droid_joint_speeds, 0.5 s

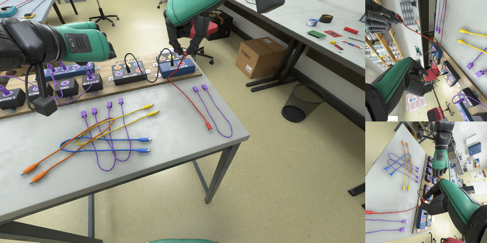R joints 103 37 -71 101 98 -68 -34, 519 -5 222, 35 1 -94, -3 100 0, 0, tips 15 36 124, 16 57 126, 7 45 63, -10 43 56, -22 42 51. L joints 90 76 -74 128 52 -44 -23, 564 216 179, 78 29 -56, -34 94 2, 13, tips 15 -27 125, 15 -67 126, 6 -43 74, -10 -41 66, -22 -39 60. Torso joints 198. Base. Head 0 40. Camera 162 0 400, 64 0 -77, 0 -100 0

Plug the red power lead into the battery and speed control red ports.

[0.53, -0.33, 0.00, -0.57, 0.03, -0.38, 0.68, 1.00, -0.003, -0.011, 0.004, -0.002, 0.009, 0.005, 0.000, 0.000, 0.000, 0.000, 0.000, 0.000, 0.000, 0.000, 0.000, 0.00, 0.00, 0.00, 0.00, 0.01, 0.00, 0.00, 0.86, 0.000, 0.000, 0.000, 0.000, 0.000, 0.000, 0.000, 0.000, 0.000, 0.000, 0.000, 0.000, 0.000, 0.000, 0.000, -0.001, 0.000, 0.000, 0.000, 0.00, 0.00]
